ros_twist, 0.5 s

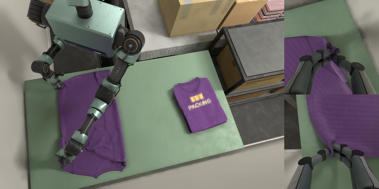R 258 -193 33, -1 19 -98, 83 55 10, 3, tips 0 -10 144, 12 10 146, -12 10 145. L 681 34 72, 32 -35 -88, -8 -94 34, 1, tips 0 9 144, 12 -10 146, -12 -9 146. Base. Camera 618 385 1364, -34 -3 -94, -30 95 8

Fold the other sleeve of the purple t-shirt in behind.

right_twist: {linear: {x: -0.015, y: 0.023, z: 0.015}, angular: {x: 0.21, y: -0.03, z: -0.15}}
right_gripper: {position: 0.000}
right_thumb: {thumb_x: 0.000, thumb_y: 0.000, thumb_z: 0.000}
right_index: {index_x: 0.000, index_y: 0.000, index_z: 0.000}
right_middle: {middle_x: 0.000, middle_y: 0.000, middle_z: 0.000}
left_twist: {linear: {x: -0.002, y: 0.000, z: -0.003}, angular: {x: -0.02, y: -0.01, z: 0.00}}
left_gripper: {position: 0.000}
left_thumb: {thumb_x: 0.000, thumb_y: 0.000, thumb_z: 0.000}
left_index: {index_x: 0.000, index_y: 0.000, index_z: 0.000}
left_middle: {middle_x: 0.000, middle_y: 0.000, middle_z: 0.000}
cmd_vel: {linear: {x: 0.000, y: 0.000}, angular: {z: 0.000}}
